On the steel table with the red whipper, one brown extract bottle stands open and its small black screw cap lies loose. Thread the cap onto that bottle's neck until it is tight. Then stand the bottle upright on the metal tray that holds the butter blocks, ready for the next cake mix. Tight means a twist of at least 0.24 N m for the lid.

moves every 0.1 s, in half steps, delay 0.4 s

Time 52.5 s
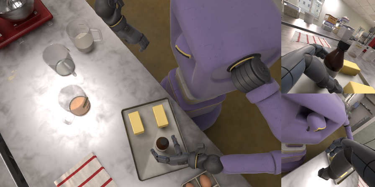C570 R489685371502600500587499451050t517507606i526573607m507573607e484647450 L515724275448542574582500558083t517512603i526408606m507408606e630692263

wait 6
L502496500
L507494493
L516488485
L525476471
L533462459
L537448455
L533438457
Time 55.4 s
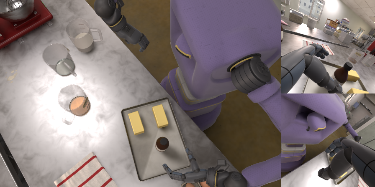C570 R489685371502600500587499451050t517507606i526573607m507573607e484647450 L526707260448543574582500558083t517511604i526408606m507408606e637692268

hold
hold
hold
hold
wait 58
done
